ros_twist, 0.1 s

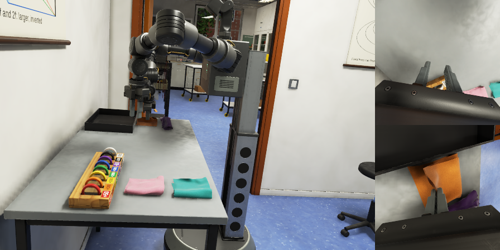R 433 -152 43, 0 -41 -91, 1 -91 41, 2. L 459 328 166, 0 0 -100, -76 65 0, 33. Base. Camera 337 1621 464, -8 -97 -25, -99 6 9

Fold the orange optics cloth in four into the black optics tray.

right_twist: {linear: {x: -0.001, y: 0.035, z: -0.058}, angular: {x: -0.26, y: -0.02, z: 0.01}}
right_gripper: {position: 0.000}
left_twist: {linear: {x: 0.000, y: 0.000, z: 0.000}, angular: {x: 0.00, y: 0.00, z: 0.00}}
left_gripper: {position: 0.033}
cmd_vel: {linear: {x: 0.000, y: 0.000}, angular: {z: 0.00}}
